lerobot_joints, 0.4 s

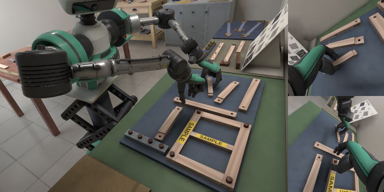R joints -56 133 62 107 115 -40 -21, 501 -74 103, -1 -1 -100, 37 93 -1, 41, tips 15 19 124, 24 75 126, 6 75 125, -10 40 66, -22 39 60. L joints 98 47 -99 108 48 -69 78, 570 144 35, 0 0 -100, -99 -12 0, 14, tips 15 -31 124, 23 -60 125, 6 -61 125, -10 -42 56, -22 -42 51. Torso joints 193. Base. Camera 606 -641 519, -38 73 -56, 92 37 -13
{"right_j1.pos": -56.2, "right_j2.pos": 132.9, "right_j3.pos": 61.6, "right_j4.pos": 107.1, "right_j5.pos": 115.0, "right_j6.pos": -40.4, "right_j7.pos": -21.0, "right_grip.pos": 42, "right_thumb_x.pos": 15.1, "right_thumb_y.pos": 19.2, "right_thumb_z.pos": 124.0, "right_index_x.pos": 23.7, "right_index_y.pos": 74.6, "right_index_z.pos": 125.5, "right_middle_x.pos": 6.0, "right_middle_y.pos": 74.9, "right_middle_z.pos": 125.2, "right_ring_x.pos": -9.8, "right_ring_y.pos": 40.2, "right_ring_z.pos": 66.0, "right_little_x.pos": -21.5, "right_little_y.pos": 38.9, "right_little_z.pos": 59.8, "left_j1.pos": 98.0, "left_j2.pos": 47.0, "left_j3.pos": -99.0, "left_j4.pos": 107.8, "left_j5.pos": 47.9, "left_j6.pos": -69.2, "left_j7.pos": 78.3, "left_grip.pos": 15, "left_thumb_x.pos": 14.9, "left_thumb_y.pos": -31.2, "left_thumb_z.pos": 123.9, "left_index_x.pos": 22.7, "left_index_y.pos": -60.5, "left_index_z.pos": 125.5, "left_middle_x.pos": 5.7, "left_middle_y.pos": -60.5, "left_middle_z.pos": 124.9, "left_ring_x.pos": -10.4, "left_ring_y.pos": -41.9, "left_ring_z.pos": 56.0, "left_little_x.pos": -21.9, "left_little_y.pos": -41.8, "left_little_z.pos": 50.7, "t1.pos": 192.8, "forward.pos": 0.0, "left.pos": 0.0, "turn_left.pos": 0.0}

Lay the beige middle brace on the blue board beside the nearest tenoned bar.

{"right_j1.pos": -66.3, "right_j2.pos": 144.5, "right_j3.pos": 65.3, "right_j4.pos": 95.1, "right_j5.pos": 119.2, "right_j6.pos": -39.3, "right_j7.pos": -33.1, "right_grip.pos": 42, "right_thumb_x.pos": 15.2, "right_thumb_y.pos": 19.1, "right_thumb_z.pos": 124.0, "right_index_x.pos": 23.6, "right_index_y.pos": 74.7, "right_index_z.pos": 125.5, "right_middle_x.pos": 5.9, "right_middle_y.pos": 74.2, "right_middle_z.pos": 125.4, "right_ring_x.pos": -10.1, "right_ring_y.pos": 40.2, "right_ring_z.pos": 66.7, "right_little_x.pos": -21.2, "right_little_y.pos": 39.0, "right_little_z.pos": 60.5, "left_j1.pos": 97.9, "left_j2.pos": 47.0, "left_j3.pos": -99.1, "left_j4.pos": 107.9, "left_j5.pos": 47.8, "left_j6.pos": -69.3, "left_j7.pos": 78.5, "left_grip.pos": 0, "left_thumb_x.pos": 17.9, "left_thumb_y.pos": -57.7, "left_thumb_z.pos": 113.5, "left_index_x.pos": 20.8, "left_index_y.pos": -45.5, "left_index_z.pos": 119.5, "left_middle_x.pos": 6.0, "left_middle_y.pos": -47.9, "left_middle_z.pos": 119.1, "left_ring_x.pos": -10.6, "left_ring_y.pos": -42.2, "left_ring_z.pos": 55.9, "left_little_x.pos": -21.2, "left_little_y.pos": -41.0, "left_little_z.pos": 51.3, "t1.pos": 192.5, "forward.pos": -0.1, "left.pos": -0.1, "turn_left.pos": 0.0}
